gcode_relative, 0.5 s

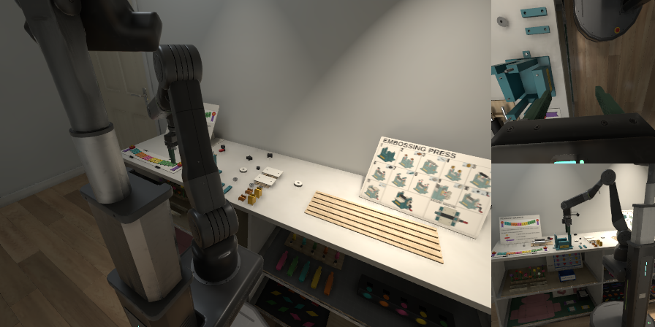R 306 385 182, 0 0 -100, -100 -1 0, 80. Base. Camera -310 -334 654, 75 45 -49, 52 -85 1

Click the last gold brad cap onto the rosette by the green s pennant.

M2
